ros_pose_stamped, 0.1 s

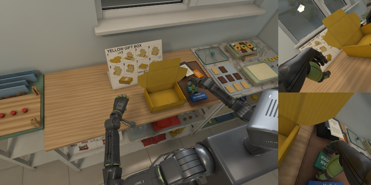R 553 -209 24, 1 -1 -100, 96 -27 1, 77, tips 15 1 124, 21 93 126, 4 92 125, -12 93 122, -28 94 107. L 501 323 117, 49 -30 -82, -70 42 -58, 25, tips 15 -27 125, 22 -67 125, 4 -67 126, -13 -67 121, -27 -70 109. Base. Camera -2 466 980, 53 -24 -82, -31 -95 7
right_pose: {position: {x: 0.5531, y: -0.2088, z: 0.0240}, orientation: {x: 0.796, y: 0.605, z: 0.001, w: 0.004}}
right_gripper: {position: 0.0771}
right_thumb: {thumb_x: 0.0145, thumb_y: 0.0006, thumb_z: 0.1242}
right_index: {index_x: 0.0211, index_y: 0.0930, index_z: 0.1257}
right_middle: {middle_x: 0.0037, middle_y: 0.0924, middle_z: 0.1251}
right_ring: {ring_x: -0.0120, ring_y: 0.0930, ring_z: 0.1219}
right_little: {little_x: -0.0276, little_y: 0.0940, little_z: 0.1074}
left_pose: {position: {x: 0.5006, y: 0.3226, z: 0.1170}, orientation: {x: -0.469, y: 0.830, z: -0.264, w: 0.147}}
left_gripper: {position: 0.0251}
left_thumb: {thumb_x: 0.0152, thumb_y: -0.0268, thumb_z: 0.1246}
left_index: {index_x: 0.0215, index_y: -0.0672, index_z: 0.1252}
left_middle: {middle_x: 0.0043, middle_y: -0.0666, middle_z: 0.1256}
left_ring: {ring_x: -0.0129, ring_y: -0.0670, ring_z: 0.1214}
left_little: {little_x: -0.0274, little_y: -0.0695, little_z: 0.1089}
base: {forward: 0.0000, left: 0.0000, turn_left: 0.000}

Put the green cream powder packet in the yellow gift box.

right_pose: {position: {x: 0.5531, y: -0.2088, z: 0.0239}, orientation: {x: 0.796, y: 0.605, z: 0.001, w: 0.003}}
right_gripper: {position: 0.0720}
right_thumb: {thumb_x: 0.0145, thumb_y: 0.0046, thumb_z: 0.1242}
right_index: {index_x: 0.0211, index_y: 0.0910, index_z: 0.1257}
right_middle: {middle_x: 0.0037, middle_y: 0.0883, middle_z: 0.1251}
right_ring: {ring_x: -0.0120, ring_y: 0.0900, ring_z: 0.1219}
right_little: {little_x: -0.0276, little_y: 0.0910, little_z: 0.1084}
left_gripper: {position: 0.0250}
left_thumb: {thumb_x: 0.0152, thumb_y: -0.0269, thumb_z: 0.1246}
left_index: {index_x: 0.0218, index_y: -0.0674, index_z: 0.1250}
left_middle: {middle_x: 0.0044, middle_y: -0.0666, middle_z: 0.1257}
left_little: {little_x: -0.0275, little_y: -0.0697, little_z: 0.1089}
